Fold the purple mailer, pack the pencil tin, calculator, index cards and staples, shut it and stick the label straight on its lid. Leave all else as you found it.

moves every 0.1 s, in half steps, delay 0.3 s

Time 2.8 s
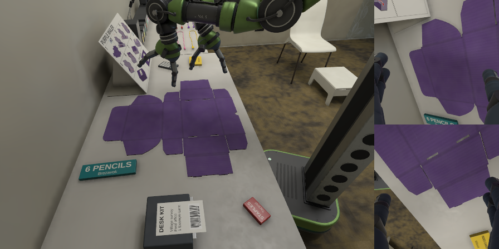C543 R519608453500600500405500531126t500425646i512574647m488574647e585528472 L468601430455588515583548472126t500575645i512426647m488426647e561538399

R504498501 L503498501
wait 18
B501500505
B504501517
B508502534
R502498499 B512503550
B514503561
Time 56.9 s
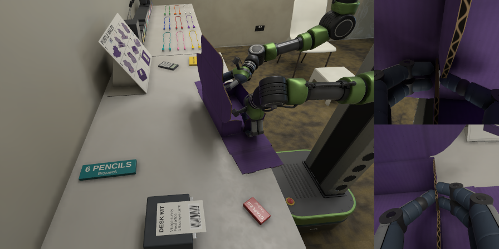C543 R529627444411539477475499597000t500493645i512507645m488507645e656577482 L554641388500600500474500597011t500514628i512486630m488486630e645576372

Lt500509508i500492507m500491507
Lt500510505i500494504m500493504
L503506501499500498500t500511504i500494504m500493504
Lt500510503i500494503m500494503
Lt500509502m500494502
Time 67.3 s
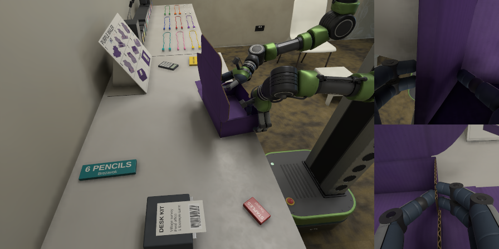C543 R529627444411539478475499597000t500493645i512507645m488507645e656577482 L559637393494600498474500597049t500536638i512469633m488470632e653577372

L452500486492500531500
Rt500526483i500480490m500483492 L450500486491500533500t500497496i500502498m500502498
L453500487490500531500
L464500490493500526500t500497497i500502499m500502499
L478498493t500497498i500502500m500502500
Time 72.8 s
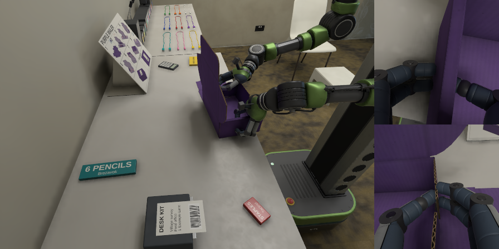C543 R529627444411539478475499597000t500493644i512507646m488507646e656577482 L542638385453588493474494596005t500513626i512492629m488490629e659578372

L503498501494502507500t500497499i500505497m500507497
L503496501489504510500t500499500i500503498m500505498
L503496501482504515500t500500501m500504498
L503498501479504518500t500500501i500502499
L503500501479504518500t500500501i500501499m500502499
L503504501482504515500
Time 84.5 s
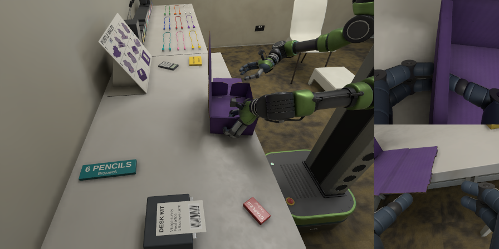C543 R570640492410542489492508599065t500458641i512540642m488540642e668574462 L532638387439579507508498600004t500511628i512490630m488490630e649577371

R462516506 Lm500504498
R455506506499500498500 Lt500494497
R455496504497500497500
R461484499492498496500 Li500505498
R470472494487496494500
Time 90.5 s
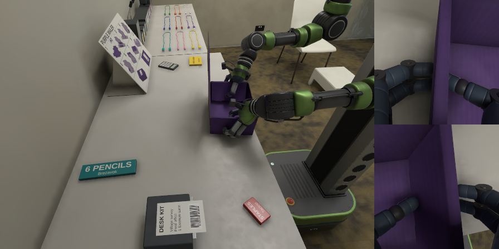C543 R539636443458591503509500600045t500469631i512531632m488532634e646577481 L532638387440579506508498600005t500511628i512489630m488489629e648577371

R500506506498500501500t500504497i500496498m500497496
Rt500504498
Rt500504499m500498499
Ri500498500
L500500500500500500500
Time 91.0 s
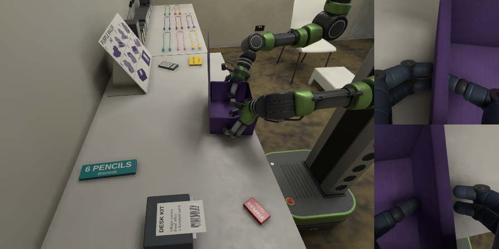C543 R539638445458591503509501600040t500470628i512527630m488528630e647578481 L532638387440580506508498600005t500511628i512489630m488489629e648577371

Rt500503500m500499500
Rt500504500i500499500m500499500
R500498500t500504499i500498500m500498500 L500502500
Rt500504499i500498500m500497500
Rt500505499i500497500m500497500
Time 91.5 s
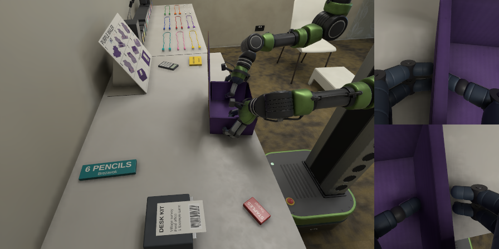C543 R539638445458591503509501600037t500472628i512525630m488527630e647578481 L532638387441580506508499600005t500511628i512489630m488489630e648577371

Rt500505498i500497499m500497499
Rt500506498i500496499m500497499
Rt500506498i500496499m500496499
R501498504494500500500t500506498
R503496508485500501500t500506498i500496499m500496500
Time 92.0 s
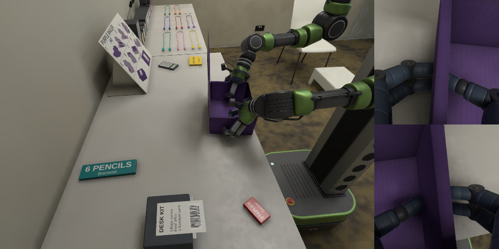C543 R538638445458590503509501600029t500476628i512522629m488523629e647578481 L532638387440580506508499600005t500511628i512489630m488489630e648577371

R503496509477500502500t500506498i500496499m500496500
R503496509472500504500t500507498i500495499m500496499
R501496508470500505500t500508497m500496499
R501494508472500504500t500510496i500496499m500496499
R501494508474500503500t500511494m500495499
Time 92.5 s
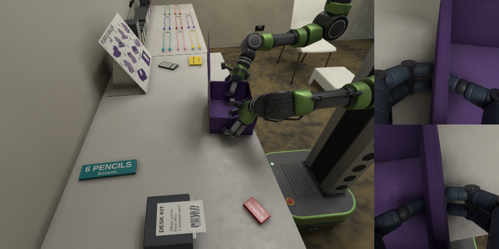C543 R539638445457590496509509599021t500479628i512517628m488518629e648578481 L532638387440580506508498600005t500511628i512490630m488489630e648577371

R501496508479500501500t500512494i500496499
R502496506488500502500t500513493
R501498504497502503500m500494498
R501498504508502504500t500514492i500496499
R499500503518502504500t500515491m500493498
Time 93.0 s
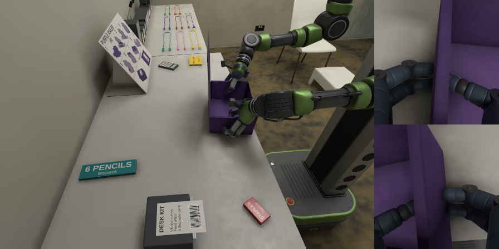C543 R539637446456588481508525597021t500479629i512515628m488518629e650578482 L532638388440580506508498600005t500512628i512490630m488490630e648577371

R499500503525502504500i500495498
R499500503527502505500t500515491
R499500504523500504500t500515491i500494497m500492497
R499500504518500502500t500515491i500493497
Rt500515491i500493496m500492496
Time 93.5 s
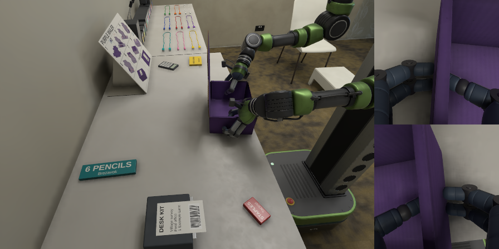C543 R538637446454588489509517598019t500480628i512515629m488517629e650578482 L532638388440580506508499600005t500512628i512490630m488490630e648577371

Rt500516491i500492496m500492496 Li500503499m500503499
R499500504503500501500m500491496
Ri500491495m500491495
Rt500516490
R502500506t500517490i500490495m500490495
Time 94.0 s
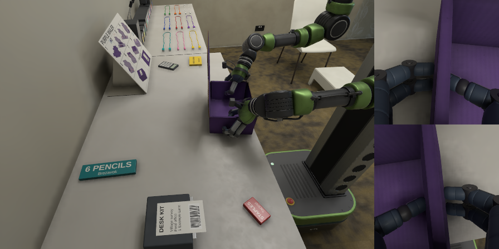C543 R538637446453588498509507599018t500481627i512516630m488517629e650578482 L532638388440580506508499600005t500512628i512490630m488490630e648577371

R502500506498500501500
R502500506496500501500
R502498506491500499500
R504498505487498498500
R503496503482498498500
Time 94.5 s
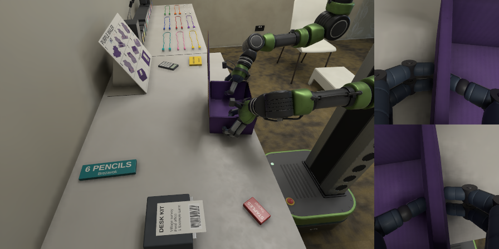C543 R538637446453588498509507599018t500481627i512515630m488517629e650578482 L532638388440580506508499600005t500512628i512490630m488490630e648577371

R503494503478498497500
R503494501476498498500t500515491i500490495m500489494
R503494501476500498500
Rt500514492i500490496m500489495
R502496499494500500500t500512494m500489496
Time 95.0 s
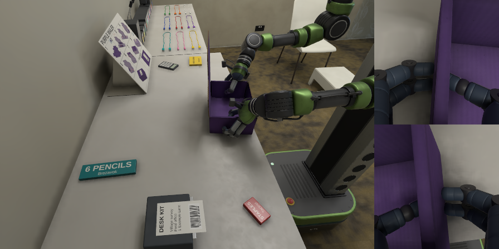C543 R539637447454588489509517598012t500485626i512513628m488515628e650578482 L532638388440580506508499600005t500512628i512490630m488490630e648577371

R500498500507500502500
R499500498516500503500t500513492i500491496m500488495
R499502498520502503500
R500502500522502503500i500489495m500487494
R500502500520500503500
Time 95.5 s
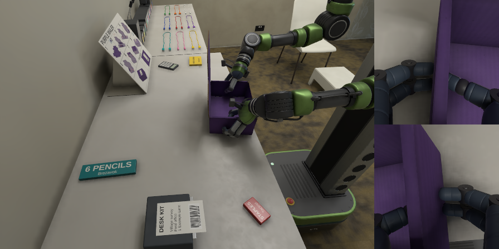C543 R539637447455588484508522597007t500488627i512511628m488514628e650578482 L532638387440580506508498600005t500512628i512490630m488490630e648577371

R500500500516500503500
hold
hold
Rt500512493
Rt500508496i500492496m500492496
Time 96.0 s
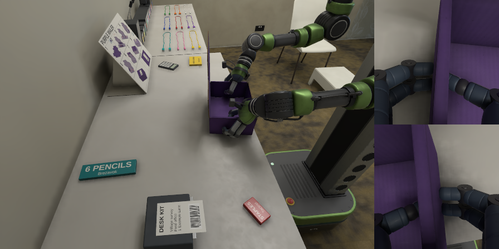C543 R538638447453588497509508599005t500489626i512510629m488512629e650578482 L532638387440580506508499600005t500511628i512490630m488489630e648577371

hold
hold
hold
R502498499503500503500t500506498i500495497m500494497 Lt500495498
R502498499507500506500t500503499i500496498m500496498 L502504499497500503500t500496498i500503499m500502499
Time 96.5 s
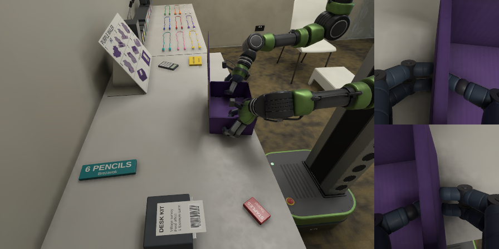C543 R538637447453588498509507599005t500489627i512510629m488512629e650578482 L532638387440580506508499600005t500511628i512490630m488489630e648577371

R502498499513498512500t500502500i500498499m500497499 L502504499495500504500i500502499
R502498499517498517500t500501500m500498499 L502506499491500503500t500497498
R502498499520498520500t500500501i500499499 L502506499491500503500t500497499
R502500499520498520500m500499499 L502508499489500504500i500502500m500501500
R503504501517498517500 L502512499491500505500t500497499i500501500
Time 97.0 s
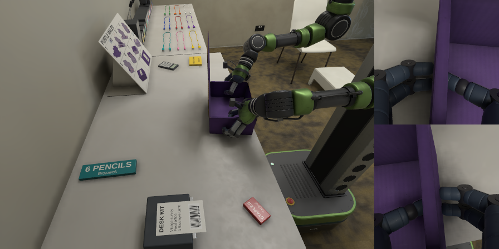C543 R538637447449586502508503600006t500488628i512511630m488512629e651578482 L532638387439579504508500600005t500512628i512489630m488489630e649577371

R502508499t500500501 L502516499
R502514499507500506500i500499499m500500501 L502518499
R502518499t500500499 L502522499497498503500
R502524499t500501499 L502526499t500498500
R503528501t500502499i500498500m500499500 L502528499
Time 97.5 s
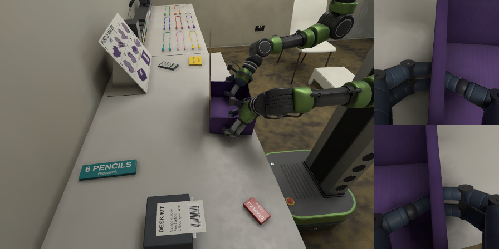C543 R538637447440579510507493599007t500487629i512511630m488511629e654577483 L531638387439579501508506599006t500512628i512489631m488489630e649577371

R503530501 L502530499
R501532502 L502532499
R501532502
R501530502500500506500
R501524502498500507500 L500526500501500508500
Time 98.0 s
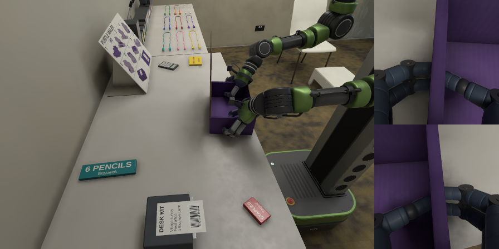C543 R538638447441580511508492599007t500488629i512512630m488512630e653577483 L532638387440580500508506599006t500513629i512489631m488489630e648577371

R499518503496500508500 L500520500503500508500
R498510501495498508500 L500512500505500509500
R498504501495498508500 L500506500505498509500
R498500501495498508500 L500504500505498509500
R500498500495498508500 L500502500505500509500
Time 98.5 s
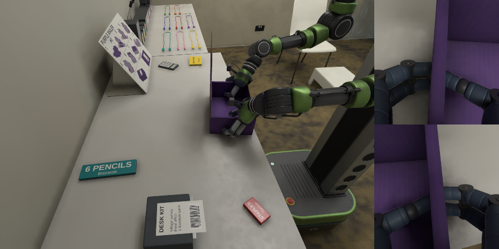C543 R538639447442581510508494599007t500488629i512512630m488512630e653577482 L532639387441581501508505600006t500513630i512489631m488489630e647577371

R501498502
Rm500499500
R501500502
hold
hold
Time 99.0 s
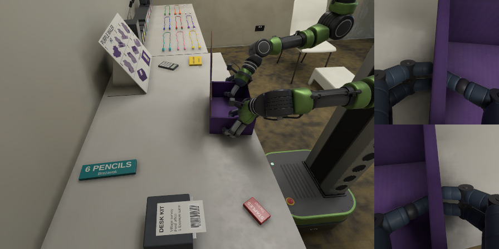C543 R538638447440580507508497600007t500488629i512512631m488512630e655578483 L532638387440580503508502600006t500512630i512489631m488489631e648577371

R496502499t500503499i500497499m500498499 L499504498502498506500t500497498i500503499m500502499
R487502500499496503500t500505497i500495498m500496498 L495504498502496506500t500495497i500504498m500503498
R474502499499492503500t500506496i500494497m500495497 L490504495501492504500t500493496i500506497m500505497
R461502497499488503500 L483504495501490504500
R450502497499484503500t500506497 L478504493499488504500t500493496
R445502495499484503500 L476504494500486506500
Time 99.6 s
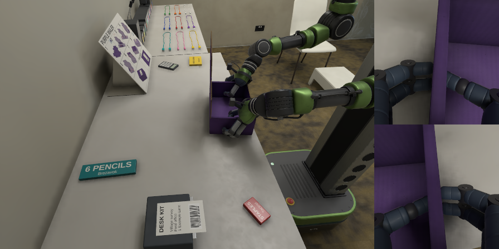C543 R537638447439579507508497600006t500488629i512511631m488511630e654577483 L531638387439579502507502600006t500512629i512489631m488489630e649577371

R443502495499482503500 L476504494500486506500
R447500496499484503500 L476504494501486504500
R456500497499486503500 L481504494501488504500
R467500497499490503500 L485504495
R480502499 L492504496500494506500
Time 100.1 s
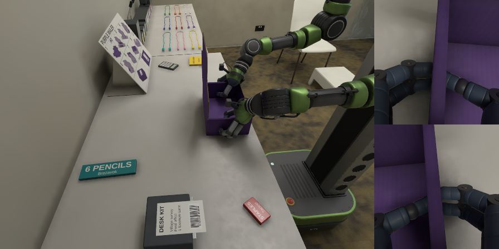C543 R528638446439579501499497600005t500489629i512511630m488511630e645577481 L528638386439579497498502600005t500511629i512489631m488490630e647577371

hold
hold
hold
L500504500499502504500
hold
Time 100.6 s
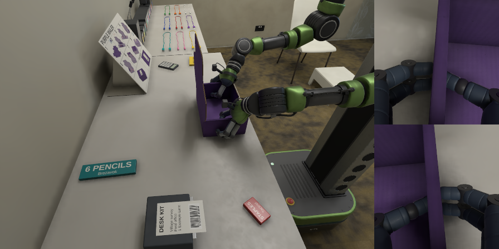C543 R522638445439579498493497600005t500489629i512511630m488511630e638577479 L525638385440579493492502600005t500511629i512489631m488490630e645576372

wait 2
Rt500503498i500497498m500498499 Lt500497498i500503498m500502499
Rt500501500i500499500m500499500 Lt500499500i500501500m500501500
Rt500498500i500501500m500502500 Lt500502500i500499500m500498500
Rt500497500i500503500m500503500 Lt500503500i500497500m500497500
Rt500496500i500504500m500504500 Lt500504500i500496500m500496500
Rt500492500i500508500m500508500 Lt500508500i500492500m500492500
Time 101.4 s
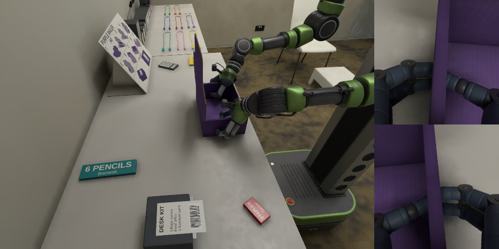C543 R522638445439579498493497600006t500488629i512511631m488511630e638577479 L525638385440579493492502600006t500512630i512489631m488489631e645576372

Rt500488500i500512500m500511500 Lt500512500i500488500m500488500
hold
hold
Rm500503500
hold
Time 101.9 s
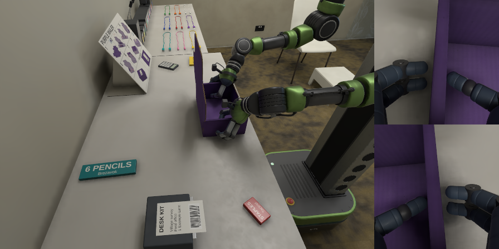C543 R522638445439579498492497600027t500477629i512521631m488521630e638577479 L525638385439579493492502600027t500523630i512479631m488479630e645576372

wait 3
R503500501 L502504499
L502502499
R504490501 L504492501
R509474501 L508476499
R513452502 L515454501
R520430501 L520430501
R522416501 L524418502
